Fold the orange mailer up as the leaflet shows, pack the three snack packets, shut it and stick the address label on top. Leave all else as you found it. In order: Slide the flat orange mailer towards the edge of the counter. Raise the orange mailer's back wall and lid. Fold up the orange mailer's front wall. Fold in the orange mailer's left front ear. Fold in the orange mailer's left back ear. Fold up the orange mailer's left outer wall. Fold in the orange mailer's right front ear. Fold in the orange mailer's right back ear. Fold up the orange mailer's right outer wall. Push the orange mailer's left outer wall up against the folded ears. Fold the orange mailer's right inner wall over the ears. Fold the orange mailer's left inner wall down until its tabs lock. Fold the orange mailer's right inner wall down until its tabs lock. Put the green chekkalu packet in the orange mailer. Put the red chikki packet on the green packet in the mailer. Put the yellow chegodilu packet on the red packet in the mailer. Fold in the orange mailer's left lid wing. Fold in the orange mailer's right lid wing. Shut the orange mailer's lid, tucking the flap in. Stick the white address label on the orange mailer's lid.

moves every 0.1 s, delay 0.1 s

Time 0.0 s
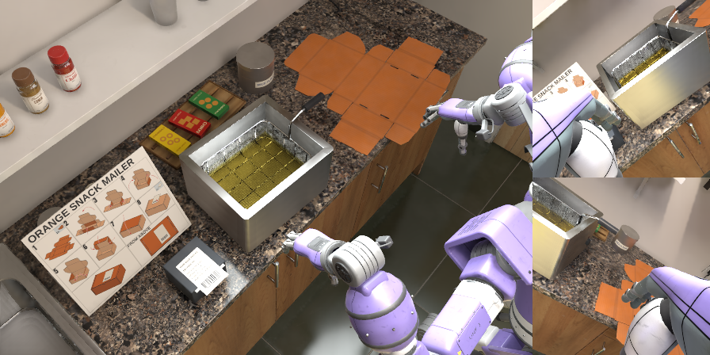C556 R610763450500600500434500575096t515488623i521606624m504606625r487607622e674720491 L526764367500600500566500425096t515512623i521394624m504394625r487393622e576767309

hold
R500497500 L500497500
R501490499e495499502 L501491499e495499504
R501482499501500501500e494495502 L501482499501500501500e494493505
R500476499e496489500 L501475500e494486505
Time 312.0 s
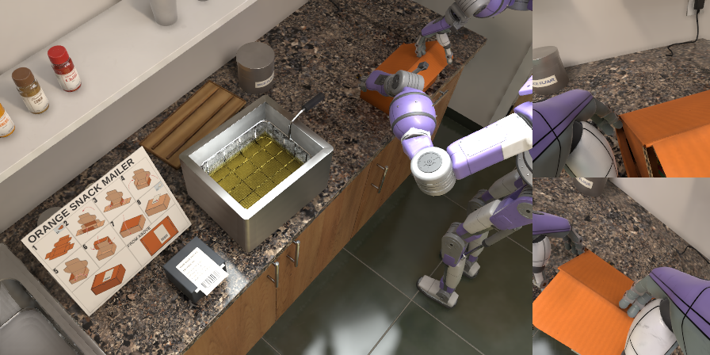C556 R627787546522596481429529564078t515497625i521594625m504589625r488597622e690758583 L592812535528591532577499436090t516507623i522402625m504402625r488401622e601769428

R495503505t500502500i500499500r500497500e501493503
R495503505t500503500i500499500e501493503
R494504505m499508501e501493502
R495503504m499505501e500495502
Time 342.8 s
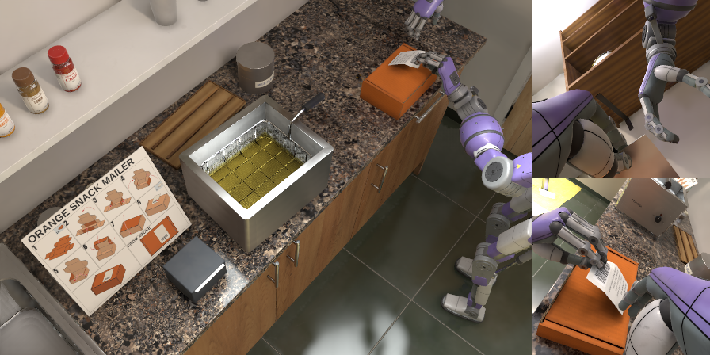C556 R628792582511599509423514438073t515503624i521591626m504590625r487592621e711746581 L622797554425514565511599491000t515457623i519447625m504447625r488451621e662803446

R491509490 L501513500501500501500
R481517480 L502525500502500502500
R477522475 L501525500502500502500
R478520476 L500515500
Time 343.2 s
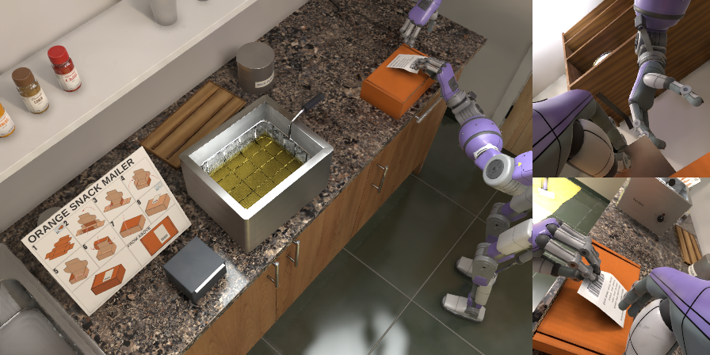C556 R622797577511599508423514438073t515503624i521591626m504590625r487592621e707748579 L623804554425512565509599493000t515457623i519447625m504447625r488451621e663803448

R487527484 L500509500
R496531495
R500525501
R500517500
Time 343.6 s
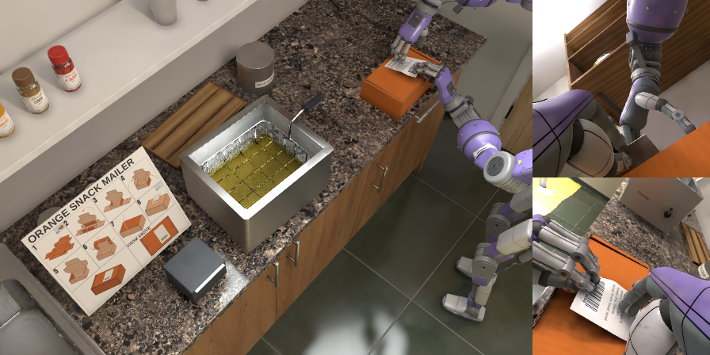C556 R618809572511599509423514438073t515503624i521591626m504591625r487592621e702754575 L623807554425511565509599493000t515457623i519447625m504447625r488451621e664802450

R500508500 L500498500
L500498500t501490496i501511495m500504498
Ri501500500 L500498500t500496499i501503499m500502499
L500498500500500501500t500501500i500499500m500499500r500499500
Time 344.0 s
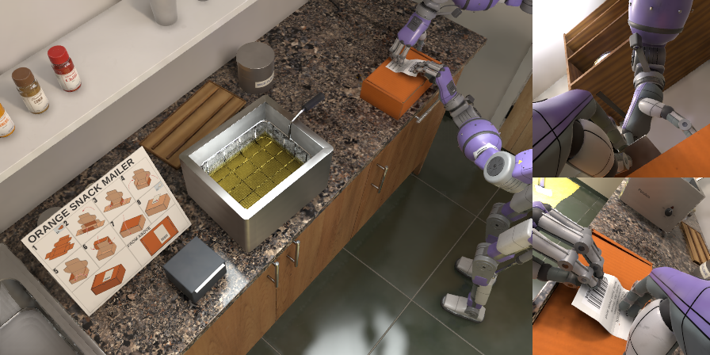C556 R617810572510599508422513438072t515503624i520591625m504590625r487592621e702755575 L623806554425511565509599493000t515458623i520448625m504447625r488451621e664802450

Rm499502501 Li499498500m500498500r500498500
Lt500501500i499498500m500498500r500497500
Ri502499500 L500500500t500502500i499497500m500497500r500497500
Lt500506500i500494500m500494500r500492500
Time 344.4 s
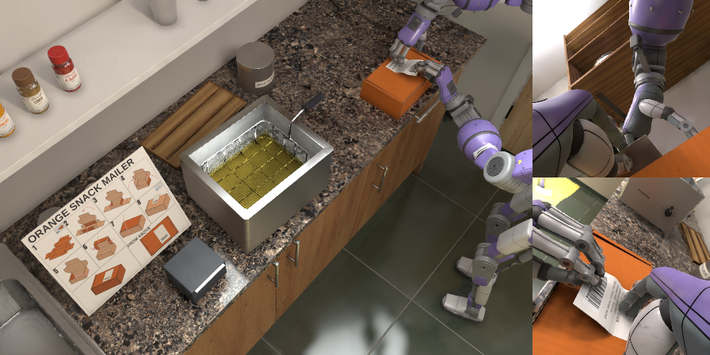C556 R617810572510599508422513438073t515503624i520591625m504590625r487592621e702755575 L623806554425511565508599493000t514460624i519445625m504445625r488449620e664802450

Lt500509500i501493500m500494500r500490501
Rm499503501 Lt501510500m500495500r499491501
Lt501508500i502498500
Lt501506501
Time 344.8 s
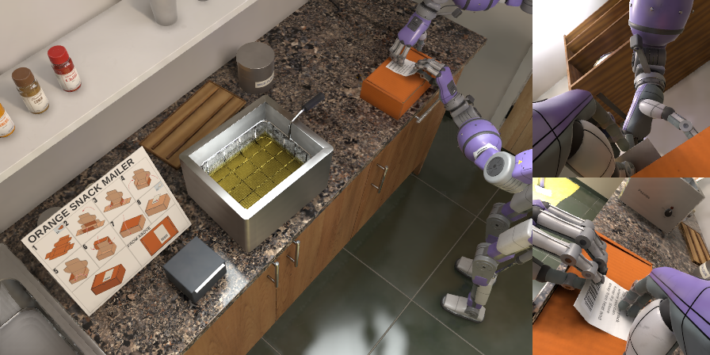C556 R617810572509599508422513438072t515503624i522591625m504590625r487592621e702755575 L623806554425510565508599493015t515468623i520438625m504438625r488439621e664802450

Lt501506501i501500500
Rm500504501
Lt501504501
hold
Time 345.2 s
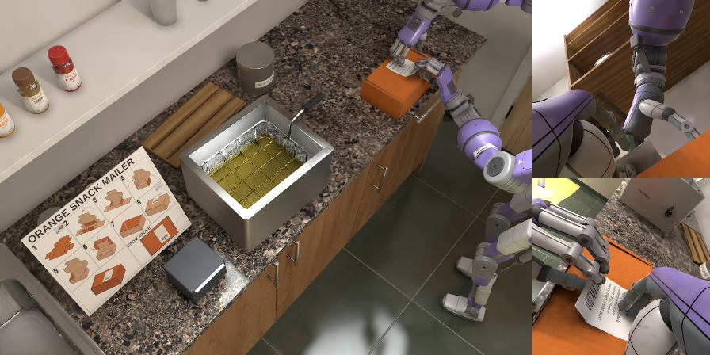C556 R618810572509599508422513438072t515503624i522591625m504590625r487592621e702755575 L623806554425511565508599493017t515470624i521438625m504438625r487438621e663802450

hold
Ri499500500 L500502500t501503501
Rm500505501
L503501497
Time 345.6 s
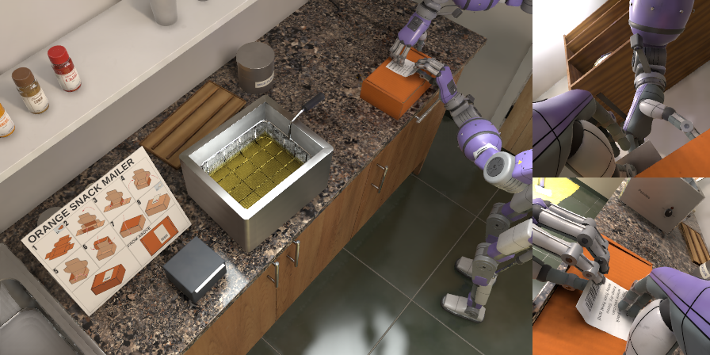C556 R618810572509599508422512438072t515503624i522590625m504590625r487592621e702755575 L623806554425511565508599493017t515470624i521438625m504438625r487438621e663802450

L509501492t501502501
L513500489
L515499487t501499500
R504504497m500505501 L511498488500500500500t500497499
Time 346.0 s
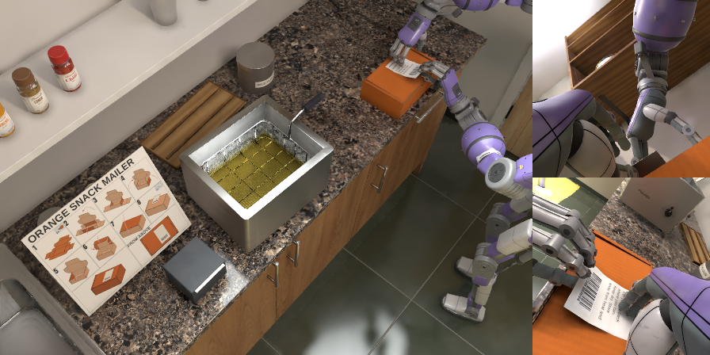C556 R618810572509599508422512438073t515503624i521591625m504590625r487592621e702755575 L627806550425511565508599493019t516473625i521438625m504438625r487438621e664804446

R509504493 L506498490499500498500t499496499
R513504489e513499508 L503497491498500498500
R515505488 L502498490498500498500
R516505487 L502498490498500498500
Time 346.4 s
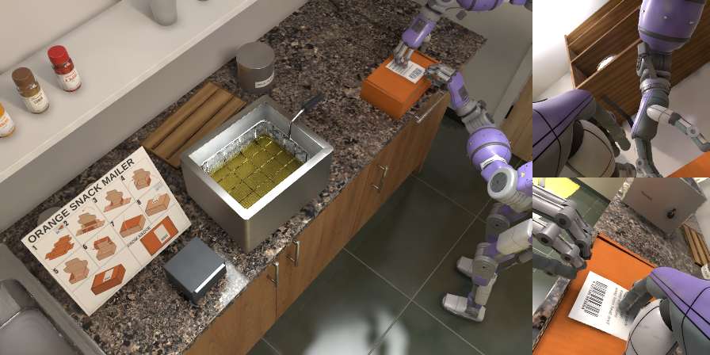C556 R621810569509599509422513439074t515503624i521591625m503594625r487592621e706755577 L630805546425514565510599491016t515469624i521438625m504438625r487438621e665806440

R516505487m502500501 L502497491498500497500
R516505487m502499501 L502498491498500497500
R516504488m502498501 L502498491498500498500
R515504488 L502497490498500498500
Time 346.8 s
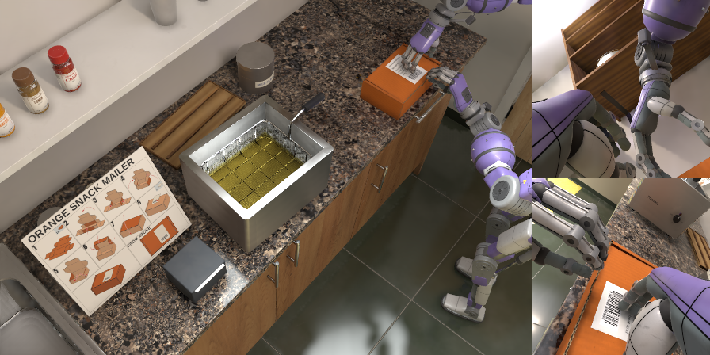C556 R627810563509599508422512439074t515503624i521591625m504594626r487592621e712756580 L631804542426519565514598488016t515469624i521438625m504438625r487438621e666807434

R515504488m502498500 L502498490498500498500
L500497490498500497500t500506500i500494500m500494500r500494500
R499503502m501499500 L495495489497500497500t500511500i500488500m500489500r500489500
R491503509m500499500 L492494489497500496500t500516500i500484500m500484500r500489500
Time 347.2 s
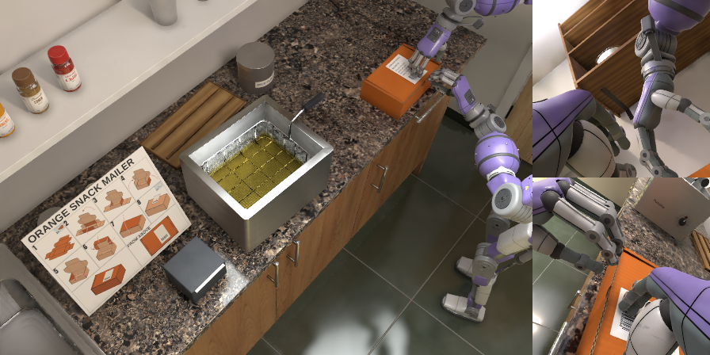C556 R631811560509599508422513438073t515503624i521591625m505592625r487592621e716756582 L631803537427524564518597484022t515472624i521435625m504434625r487434621e666807428

R488503512 L491494488497500496500t500517500i500483500m500483500r500487501e493497485
R488503513 L492493489496500496500t500513500i500487500m500488500r500486500
R488503512m499501501 L492493489496500496500i500493500
R488503513 L491493488497500496500
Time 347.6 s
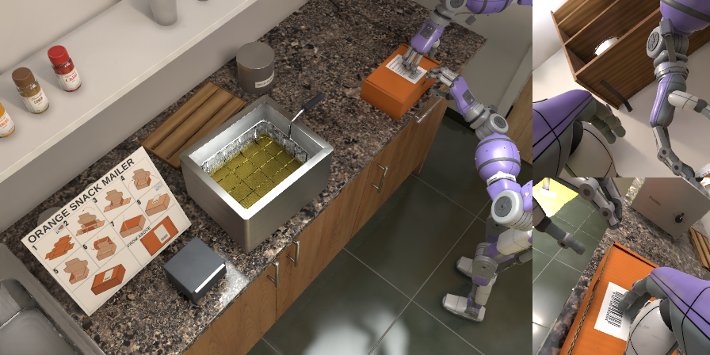C556 R625810565510599508423513438072t515503624i521590625m505589625r487592621e710756579 L627800531429533562525594478060t515491625i521415625m504415625r487416622e663806421

R488503513m498502501 L491494488497500496500m500499500
R488503513m498504501 L491493489497500496500
R487504513 L491493489496500496500
R487504513501501499500m498505501 L491493488496500496500
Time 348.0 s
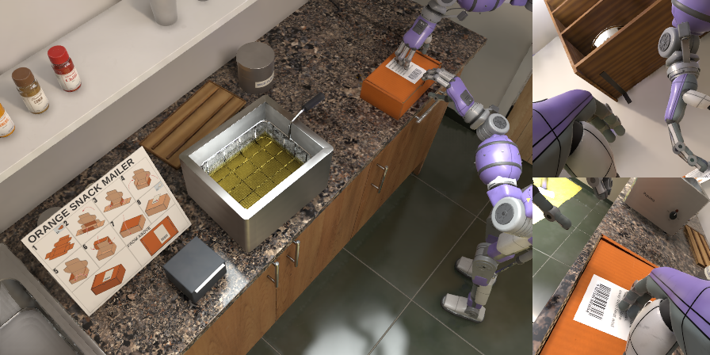C556 R621810569510599508423513438072t515503624i521590625m505588625r487592621e706756577 L624797527431539561530592474062t515492625i521415625m504415625r487414622e662805416

R488504513 L491494488496500496500
R491505510502501500500m498506502 L493495491497500497500
R496505506
Rm498506502
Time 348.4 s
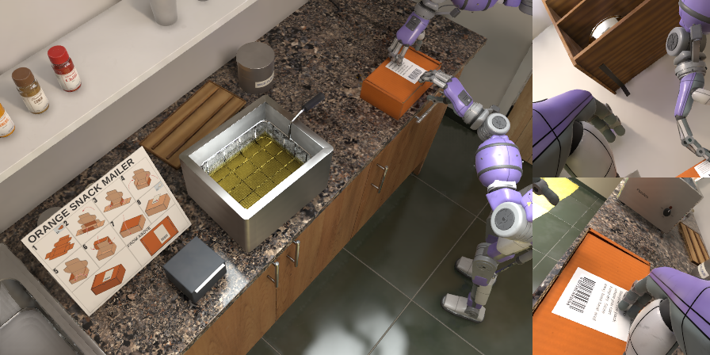C556 R616810572509599509422512438072t515503624i521590625m504589625r487592621e701755574 L621795522433546559534589470062t515492625i521415625m504415625r487414622e660803411

R500505503m498506501
Rm498506501
Rm498506501
hold
Rm498507501
L498500501
hold
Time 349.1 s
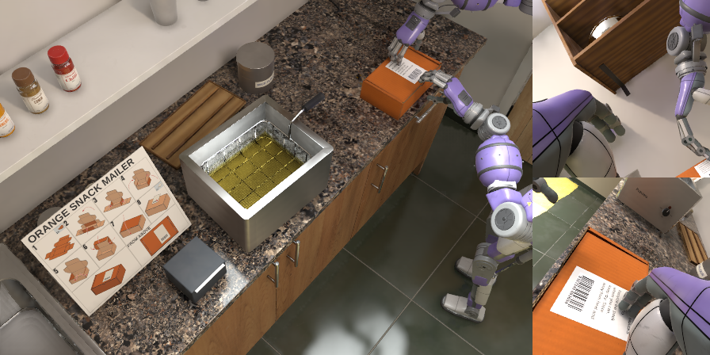C556 R616810573508599509422512438073t515503624i521590625m504590625r487592621e701755574 L621795522433545559534589470062t515492625i521415625m504415625r487414622e660803411

Rm499506501 L498501501
L498501501
Rm499506501
hold
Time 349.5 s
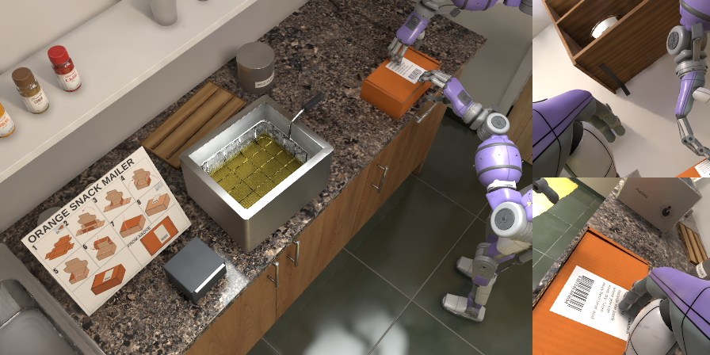C556 R616810573508599509422512439073t515503624i521590625m504591625r487592621e701755574 L621795522433545559534589470062t515492625i521415625m504415625r487414622e659803411

R501503501 Lt500503500i500497500m500497500r500497500
R502495502500501498500e499492501 Lt500508500i500492500m500492500r500492500
R506486504t500498500i500503500m499509501r500502500e504489505 Lt500513500i500487500m500487500r500488500
R518481508499502500500t500492500i500508500m500510499r500508500e520491515 Lt500516499i500485500m500484500r500485500
R532483511498504501500t500487499i500510500m501509499r500512500 Lt500512498i500488499m500487500r500491500
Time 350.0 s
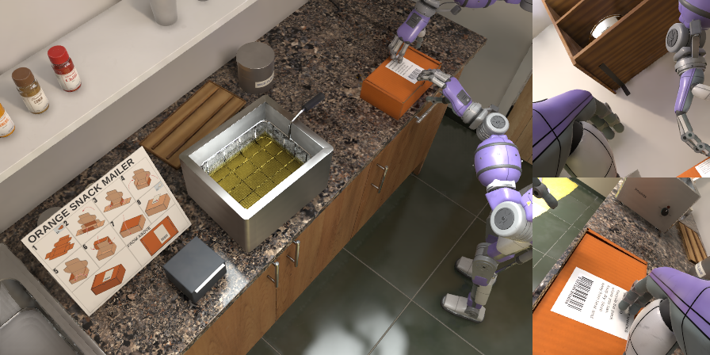C556 R617807574509599509422513439077t515502624i521591625m503597626r487592621e702753575 L620795523433545559534589470078t515500625i521406625m504407625r487406622e659802411

R542484515497505503500t500488499i500509500r500512500 Lr500493500
R545485516497506503500i500506499m501503500 Lr500496500
R546487516497506503500i500504499
R545486516496506504500
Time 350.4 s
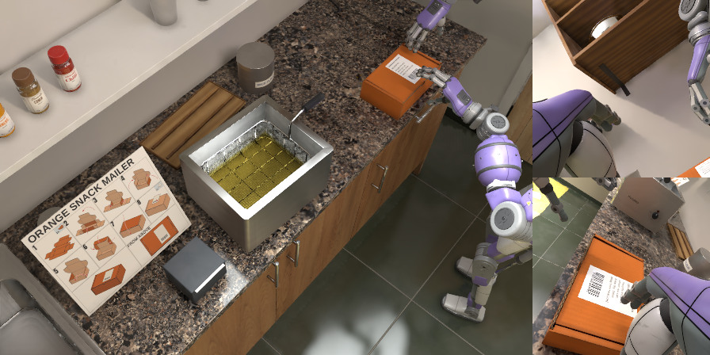C556 R633800579506600505417508445096t515488623i521603625m504606625r487606622e721751585 L621795523433545559534589470096t515511623i521395624m504394625r487394622e659802411

R547486516496506504500
R544487515497505503500
R526492510498503501500
R509497504
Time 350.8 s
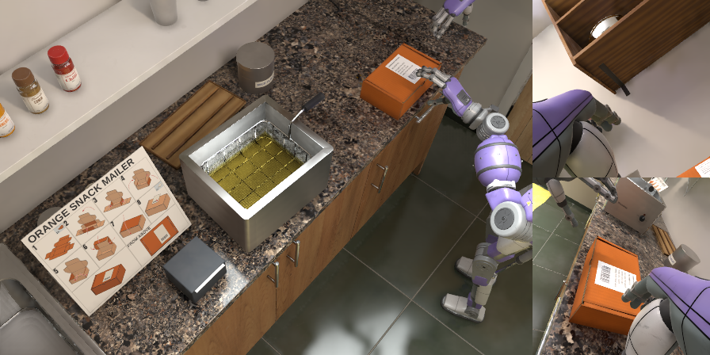C556 R652794586500600501413500452096t515488623i521606624m504606625r487607622e744748589 L621795523433545559534589470096t515512623i521395624m504394625r487393622e659802411

L499501500
R499501500
hold
hold
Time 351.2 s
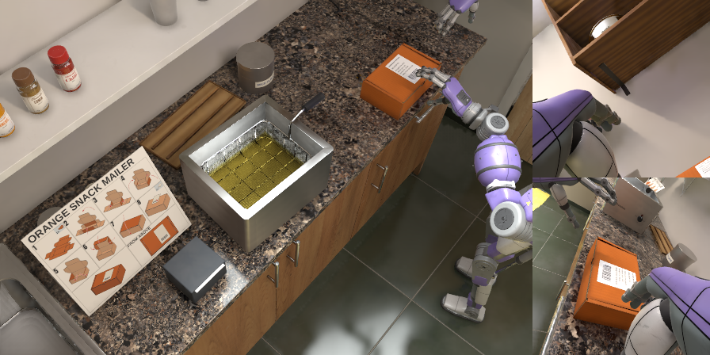C556 R654793587500600500412500452096t515488623i521606624m504606625r487607622e746748589 L620795523433545559534589470096t515512623i521395624m504394625r487393622e659802411

L501500500
hold
L501500499
hold
hold
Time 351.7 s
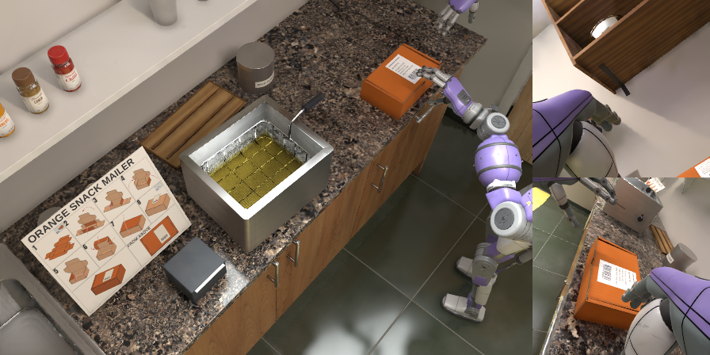C556 R654793587500600500412500452096t515488623i521606624m504606625r487607622e746748589 L621795522433545559534589470096t515512623i521395624m504394625r487393622e660802411

hold
hold
hold
hold
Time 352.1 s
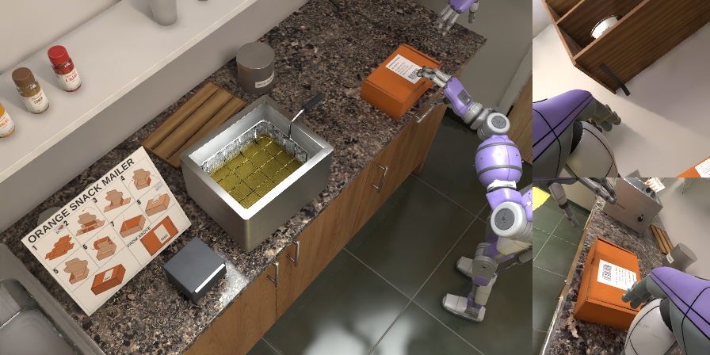C556 R654793587500600500412500452096t515488623i521606624m504606625r487607622e746748589 L621795522433545559534589470096t515512623i521395624m504394625r487393622e660802411

hold
hold
hold
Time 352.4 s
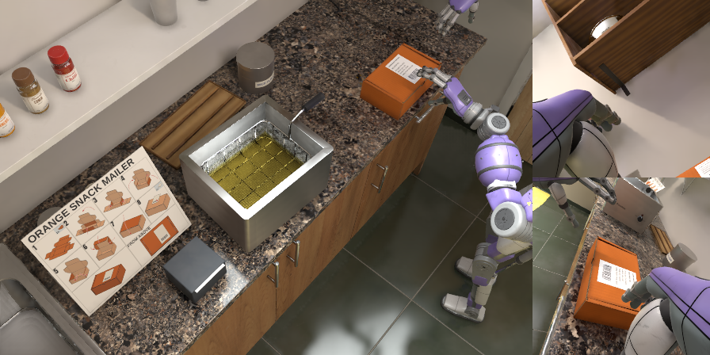C556 R654793587500600500412500452096t515488623i521606624m504606625r487607622e746748589 L621795522433545559534589470096t515512623i521395624m504394625r487393622e660802411

hold
hold
hold
hold
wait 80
done
